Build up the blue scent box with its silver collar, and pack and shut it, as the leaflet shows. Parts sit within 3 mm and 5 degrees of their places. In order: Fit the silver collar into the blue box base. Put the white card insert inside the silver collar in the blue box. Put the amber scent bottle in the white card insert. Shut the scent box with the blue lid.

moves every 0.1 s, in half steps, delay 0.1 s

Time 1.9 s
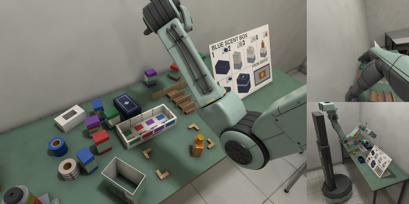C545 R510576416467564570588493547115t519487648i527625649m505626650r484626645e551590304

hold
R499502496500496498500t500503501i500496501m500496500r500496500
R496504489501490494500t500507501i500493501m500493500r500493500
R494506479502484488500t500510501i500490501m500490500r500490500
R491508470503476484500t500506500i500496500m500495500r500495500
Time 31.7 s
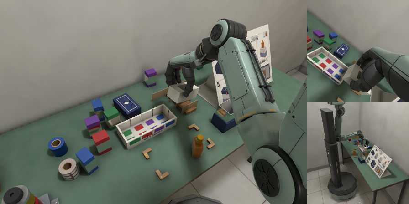C545 R526618380499600493439505579054t519518649i528591650m505590650r484588645e556580280

R595502491496504497500
R595502493496506497500
R595502493
R595502491496504497500
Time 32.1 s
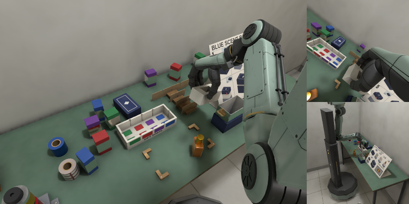C545 R547618377499600492441506581054t519518649i528591650m505590650r484588645e550580279

R599502490497506495500
R595502491
R583502493496504497500
R560508495
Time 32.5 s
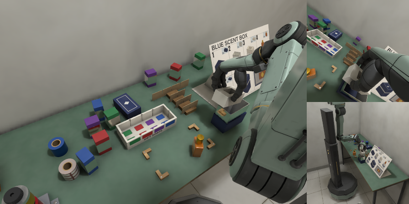C545 R568618375499600491444507583054t519518649i528591650m505590650r484588645e547581285

R535518498498502498500
R514520499
hold
hold
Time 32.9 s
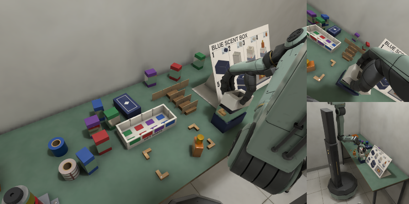C545 R574621374500599490445508583054t519518649i528591650m505590650r484588645e547581289

hold
Rt501511499r500500501
R500500500501500496500
R496500499505498493500
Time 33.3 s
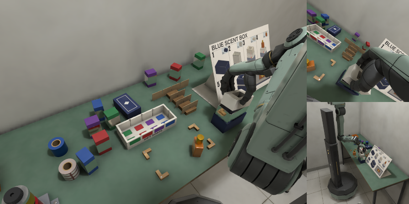C545 R575621374500599490445509583054t519518649i528591650m505590650r484588645e547581289

R494498499510496490500r500498500
R494498497511496486500
R494498497511498486500
R496498497510498490500
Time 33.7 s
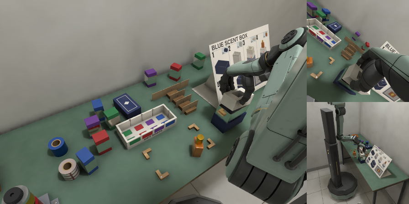C545 R574621374510599497444508582054t519518649i528591650m505590650r484588646e545581284

R498498500505498493500
R500500502503498496500
R500500500
hold
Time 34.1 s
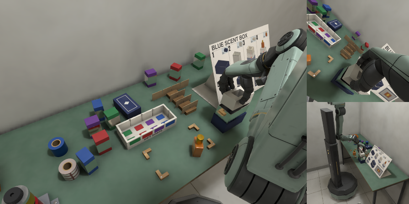C545 R574621374514599501443507582054t519518649i528591650m505590650r484588646e543580280

hold
R496508499502500498500
R496514499503500494500
R498514498
R500510500
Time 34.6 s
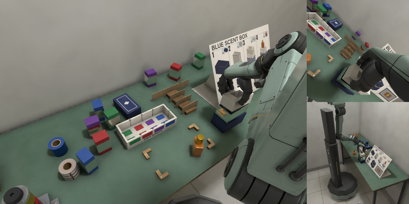C545 R573622374516599502443508582054t519518649i528591650m505590650r484588646e542579279

R501506506
R502504511502500500500
R503506505506500501500
R503508496510500500500
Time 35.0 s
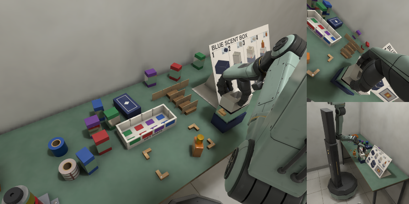C545 R573624375516599503443507582054t519518649i528591650m505590650r484588646e542579279

R499510492512500500500
R499512492512500500500
R499514494508500499500
R499516496
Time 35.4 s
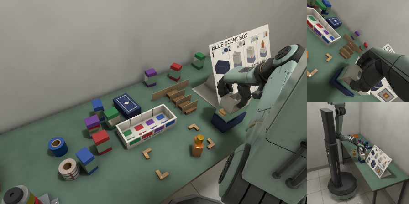C545 R574626374516598511443500582054t519518649i528591650m505590650r484588646e538578275

R500520498
R500524500
R500518498
R500510498
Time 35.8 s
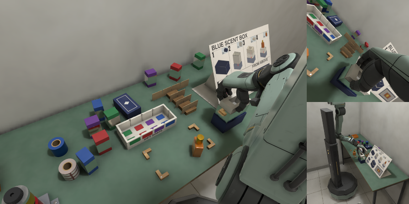C545 R574631374516598512443499582054t519518649i528591650m505590650r484588646e537578274

R500504500t502511499i499493499m500498500r500498499
hold
hold
hold
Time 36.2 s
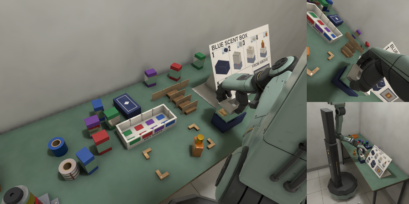C545 R574632374516598512443499582054t520518649i527591650m505590650r484587645e537577274

Rt500509499i500495499r501500500
Rt500503500i500498500m500499500r500500501
Rt500499500i500501500m500501500r500501500
hold
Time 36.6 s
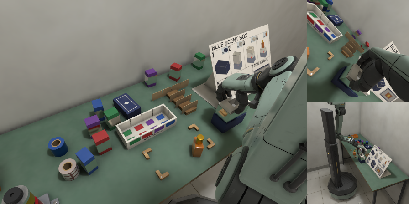C545 R574632374516598512443499582055t520517649i527591650m505590650r484587646e537577274

Rt500499500i500501500m500501500r500501499
Rt500499500i500501500m500501500r500502500
Rt500497500i500503500m500503500r500504500
Rt500494500i500507500m500508500r500509500
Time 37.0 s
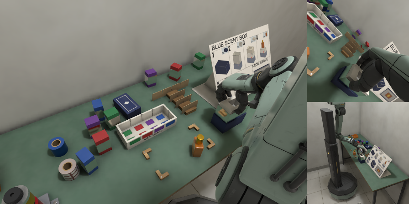C545 R574632374516598512443499582058t520516649i527593650m505592650r484589645e537577274

Ri500508500m500509500r500512500
Rt499497500
hold
hold
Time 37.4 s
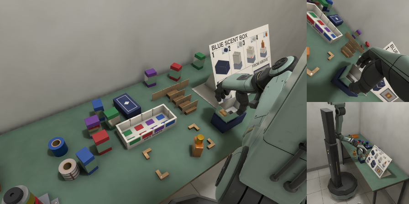C545 R574632374516598512443499582071t520510649i527601650m505601650r484601645e537577274

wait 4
R500498500
R500484500
R500468500
R500466500
R500472500
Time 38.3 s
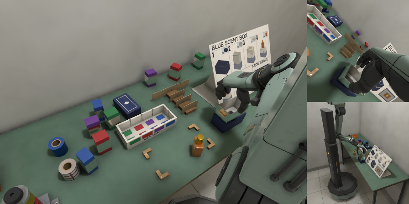C545 R574628374516598512443499582072t520510649i527601650m505601650r484601645e537578274

R500484500
hold
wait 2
Rt500498500i499504500m500494498r500499500
Rt500491501i497512501m501477487r500482495
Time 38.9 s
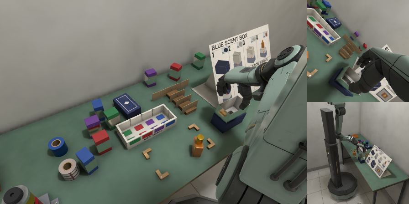C545 R573625374516598512443499582072t520510649i527601650m505601650r484601645e537578274

Rt500483500i495517500m502456463r501456474
Rt500480499i494516499m502460452r502452451
Rt500485498i495512497m502477455r503468442
Rr502489461
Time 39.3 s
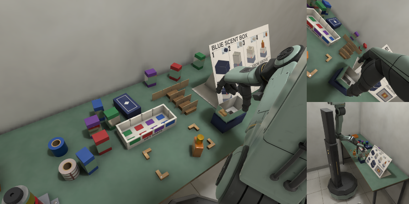C545 R574625374516598512443499582076t519494649i522619650m507559616r485559619e537578274

hold
Rm500500497r500500496
hold
Rm500500499
hold
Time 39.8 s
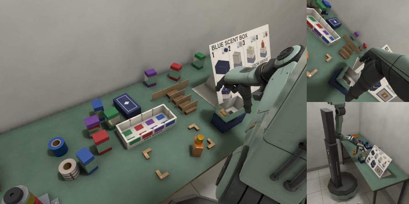C545 R574625374516598512443499582083t520487647i519625648m508553590r486548580e537578274

R498500500t500506501i500492502
R488500490499502504500t500510501i500489502
R476502475496504509500t500512501i500487501
R459504456491508515500t500511500i500489500
R444506441489514518500t500511500i500490500
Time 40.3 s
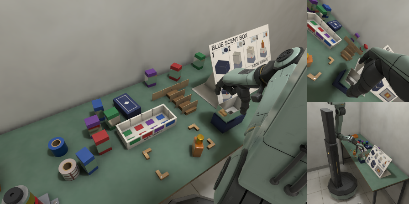C545 R570625370511599510445498584065t520498649i519612650m508553590r486548580e536577272

R435506433488514520500t500511500i500490500
R433506431488514522500t500511500i500489500
R433508433487514524500t500511500i500489500
R435508435487514524500t500511500i500489500
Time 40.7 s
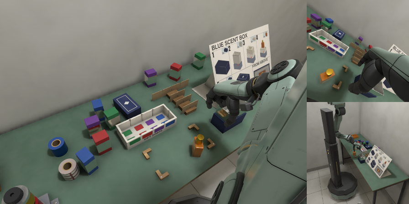C545 R555626354496600500455498590046t520511649i519599650m508553590r486548580e528571260

R444510441488514520500t500510500i500495500
R454512451491510517500t500503500i500495500
R471518470494506511500t500502500
R488524488t500499500i500498500
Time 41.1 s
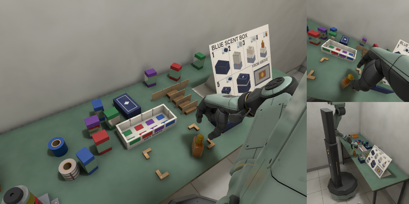C545 R542629342482598493464500593032t520521649i520591650m508552589r486548580e520563250

R496516497t500505499i500495499m500500499r500500498
Rt500501500i500499500m500500501r500500499
Rt500502500i500498500m500500501
Rt500504500i500495500m500500499r500500499
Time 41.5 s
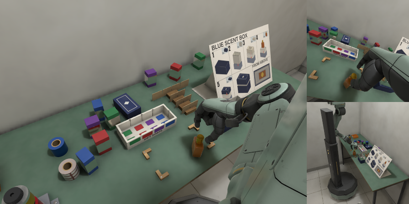C545 R541631341481598492464500593029t520523648i520588650m508552589r486548579e520562249

R500502500t500501500i500499500m500501500r500500501
R500512500t500503500i500497500
R500522500t500504500i500496500m500500501
R502530500i500496500
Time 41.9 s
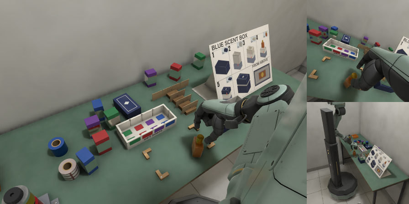C545 R541633341481598492464500593025t520525648i520586650m508553589r486548580e520562249

R502536500t500504500i500496500
R500530502t499503500i500496500
R500522502t499503500i500496500
Rt499503500i500496500
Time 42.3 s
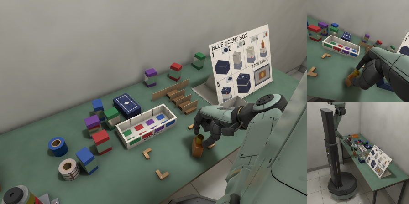C545 R541640341481598492464500593018t520530648i520581650m508552589r486548580e521563250

R500502500t500504500i500496500
Rt500504500i500496500
Rt500504500i500495500
Rt500504500i500495500
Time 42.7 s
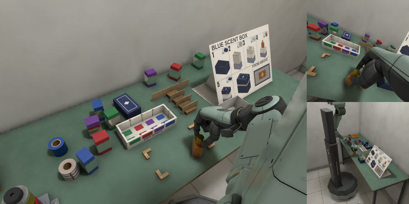C545 R541641341481598493464500593011t519534648i521576650m508552589r486548580e521564250

Rt500501500i500498500
Rt501504499i501495498m500500499r500500499
Rt501510497i502490496m500500496r500500496
Rt501515496i502486495
Rm500500496r500500496
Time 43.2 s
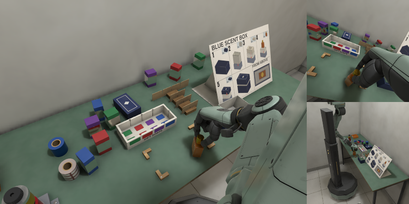C545 R541641341481598492464500593009t519535648i521574650m508552588r486548579e521564250

Rm500500496r500500497
Rt502514496m500500496r500500497
R500498500m500500496r500500497
R500482500m500500496r500501497
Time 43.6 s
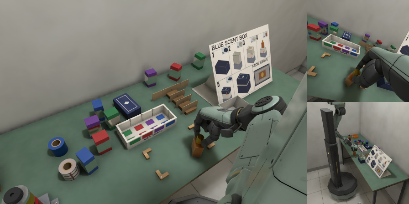C545 R541641341481598492464500593008t519536648i521573649m508553583r486548574e521564250

R500458500
R500432500m500500497r500501497
R500410500m500501497r500501497
R502398500
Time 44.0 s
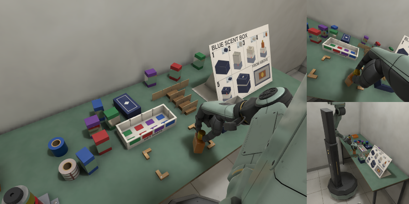C545 R541632341481598493464500593008t519536648i521574649m508553579r486549571e520562249

R507398505500504502500
R525418521500516502500m500501499r500502499
R542444536500528500500
R549470545498534500500
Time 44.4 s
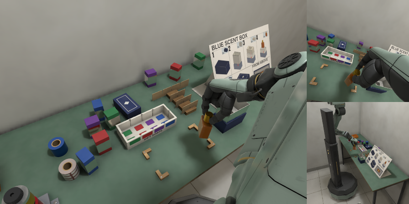C545 R544611343480598494470500595008t519536648i521574649m508554576r486551568e519562250

R551490546498536502500
R553498544500536500500
R553502544500536500500
R551502544500536500500
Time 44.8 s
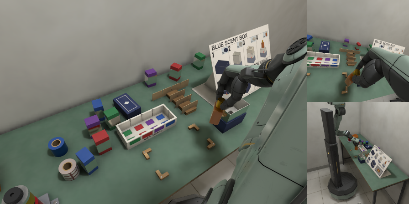C545 R555607353479598499497501600009t519536648i521574649m508555576r486552568e523567256

R551502544500536498500
R551500546500536498500
R551500546500536498500
R551502544500536498500
